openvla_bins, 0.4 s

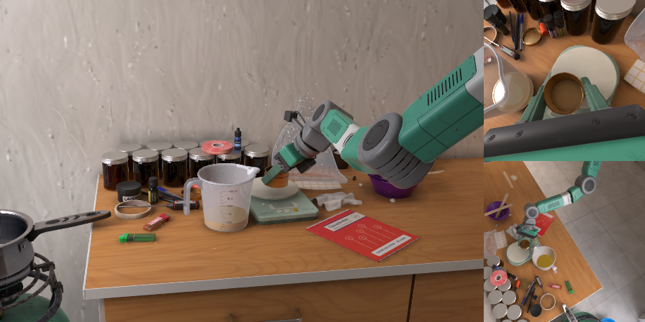R 81 36 1474, -53 56 64, 61 -26 74, 58. Base. Camera 630, 2 -94 -35

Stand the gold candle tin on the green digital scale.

121 130 167 128 118 126 120 128 128 128
